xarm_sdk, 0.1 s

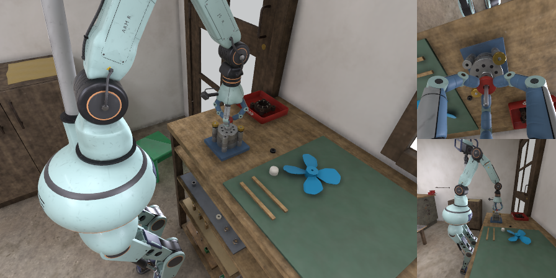R 372 -33 125, 0 0 -100, 72 69 0, 28, tips 0 -22 132, 19 10 132, -19 10 132. Base. Camera -101 -642 666, 42 65 -63, 85 -53 1
arm.set_servo_cartesian([371.5, -32.6, 125.4, -179.8, 0.0, 133.9])
arm.set_gripper_position(166)
arm.move_thumb(0.0, -22.0, 131.9)
arm.move_index(19.3, 10.2, 131.9)
arm.move_middle(-19.2, 10.3, 131.6)
base.move(0.0, 0.0, 0.0)

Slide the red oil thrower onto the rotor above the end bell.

arm.set_servo_cartesian([371.0, -33.4, 123.4, -179.8, 0.0, 133.9])
arm.set_gripper_position(76)
arm.move_thumb(0.0, -17.8, 129.5)
arm.move_index(13.3, 5.2, 127.9)
arm.move_middle(-14.0, 5.5, 129.4)
